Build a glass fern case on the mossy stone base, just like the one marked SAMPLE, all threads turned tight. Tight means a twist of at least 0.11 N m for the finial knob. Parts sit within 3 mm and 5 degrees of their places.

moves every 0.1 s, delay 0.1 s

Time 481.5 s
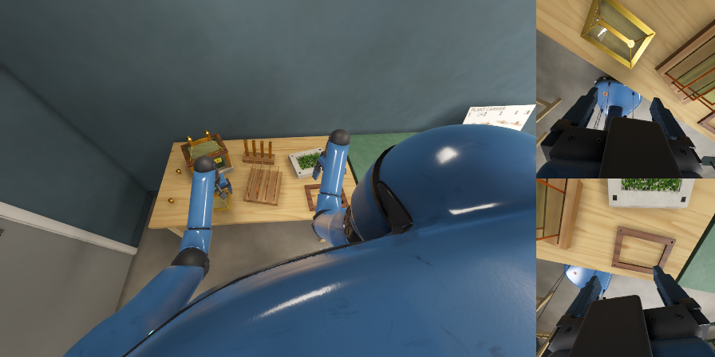C557 R568682371500600500589500546094e550648297 L445688344500600500589500546094e447640264

hold
R494501502500502500500 L496500497
R484502506501505501484 L489500494
R472503511502509501500 L481500490
R462504514503511501460 L475499487
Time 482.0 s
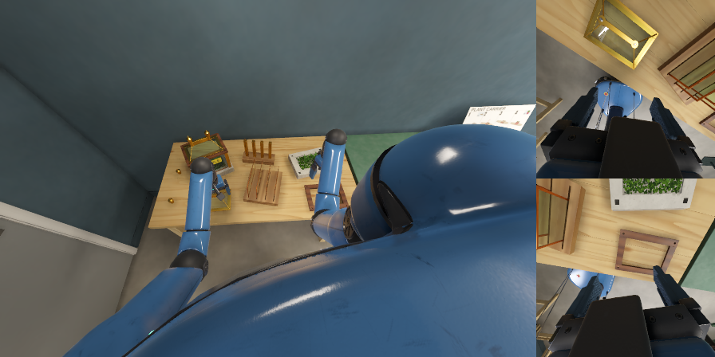C557 R564682373499600501590500543094e549648297 L443688342500600500589500546094e445641263

R457505516504513501460 L475500487
R456506517504514501460 L480500490
R457506516503514501460 L488500494
R459506516503513501470 L496500497
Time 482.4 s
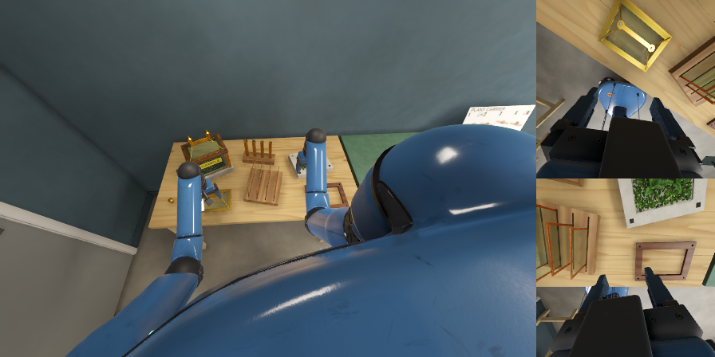C557 R544685381499600506598499522058e544648299 L433688337500600500589500546094e443643259

R465505515504511501500
R473503511503509501500
R483502506502505501500
R493500502
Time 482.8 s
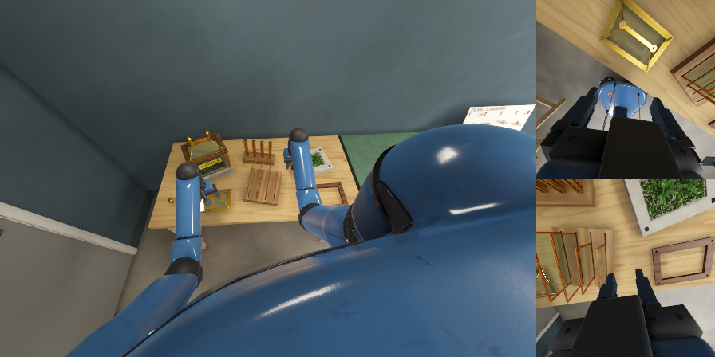C557 R530687386500599511600500506036e539646302 L432688336500600500589500546094e442643258

R499499500
hold
hold
hold
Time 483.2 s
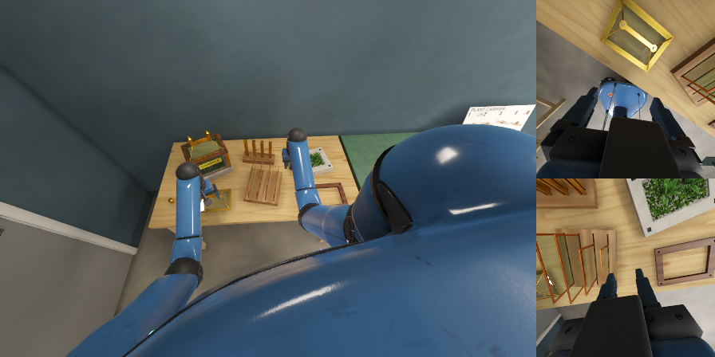C557 R529687386499599511600500506036e539646302 L432688337500600500589500546094e442643259

hold
B503499500
B508497500
B514496500
B519495500
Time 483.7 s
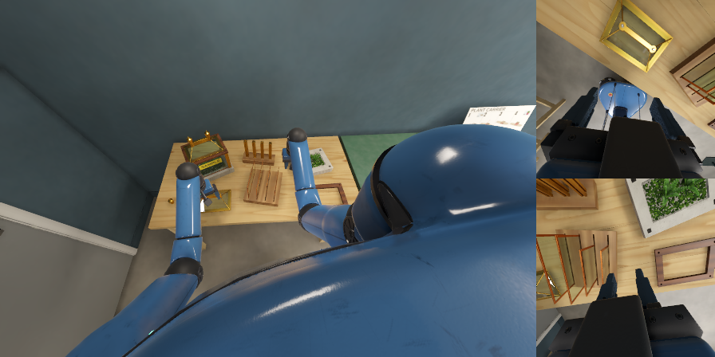C557 R529687387499599512600500506036e539646303 L432688337500600500589500546094e442643260

B523493500
B527491500
B530491500
B532491500
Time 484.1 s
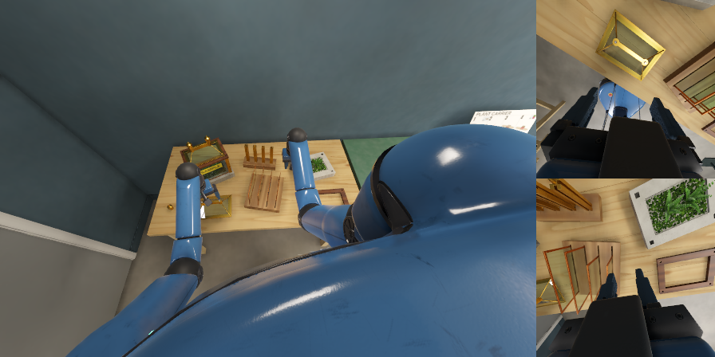C557 R529687386499599511600500506036e539646302 L432688337500600500589500546094e442643259

B532490500
B532490500
B532491500
B530491500
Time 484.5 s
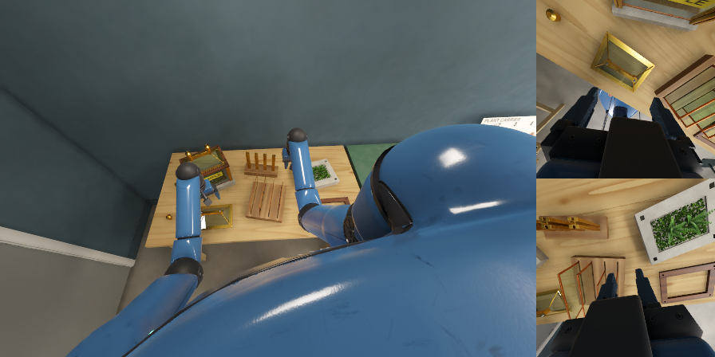C557 R529687386499599511600500506036e539646302 L432688337500600500589500546094e442643259

B528491500
B524493500
B520494500
B515496500
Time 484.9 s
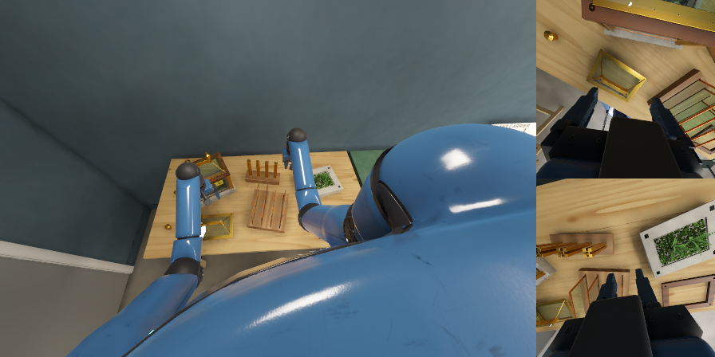C557 R529688386499599511600500506036e539646301 L432688336500600500589500546094e442643258

B510497500
hold
hold
hold
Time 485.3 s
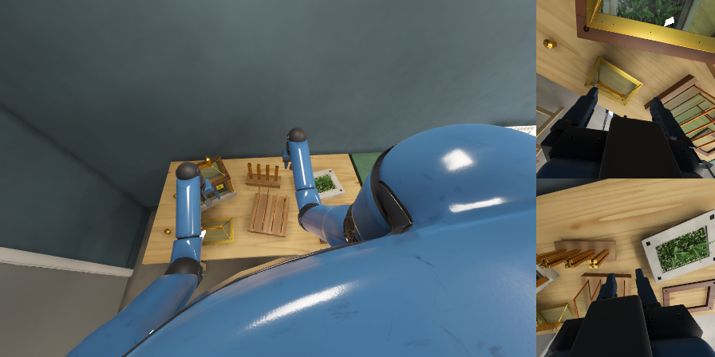C557 R529688386499599511600500506036e539646301 L432688336500600500589500546094e442643258

hold
hold
hold
R491502505501503500500
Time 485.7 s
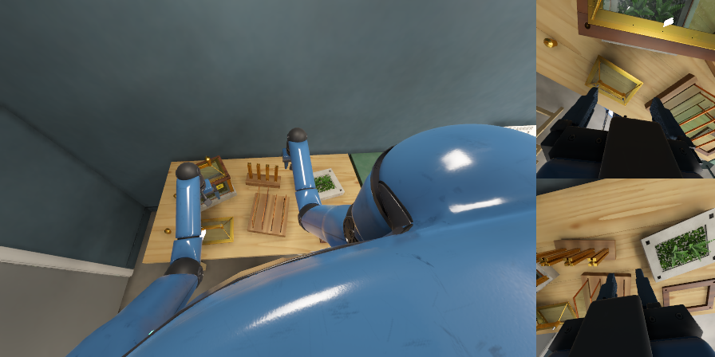C557 R529687387499599511600500506036e539646303 L432688337500600500589500546094e442643259

R481503508501506500500
R473503510502509500500
R469504512503510500500
R471504511502509500500
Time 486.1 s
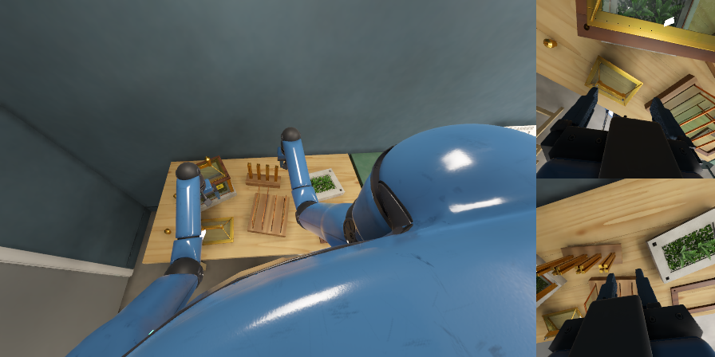C557 R523688389500599512600500500036e536645304 L432688336500600500589500546094e442643258

R479502509502507500500
R489501505
hold
hold
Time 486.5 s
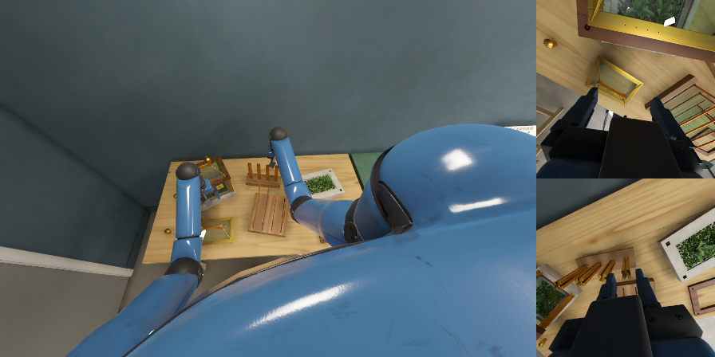C557 R512690393502599516599500488036e532643308 L432688337500600500589500546094e442643258

hold
hold
hold
R500509501
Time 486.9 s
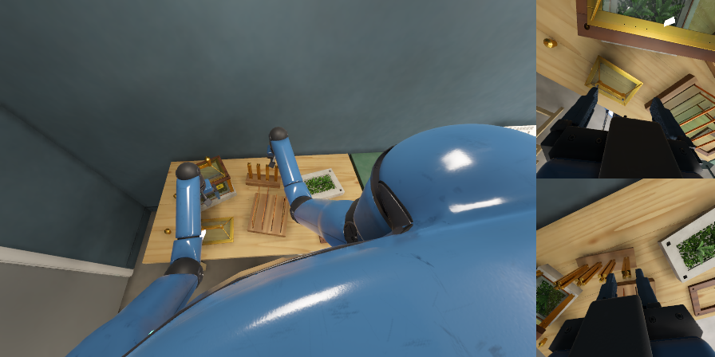C557 R512690393502599516599500488036e532643308 L432688337500600500589500546094e442643259

R500518501
R501526501
R501530501
R500529500
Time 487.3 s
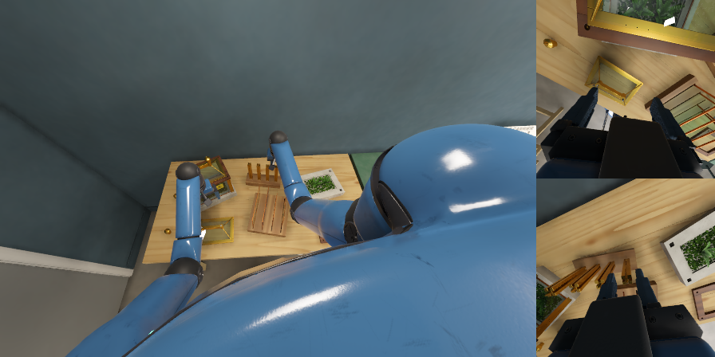C557 R512697394502599516599500488036e532643307 L432688337500600500589500546094e442643258

R500524499
R500518499
R500513500500500500500
R500507500
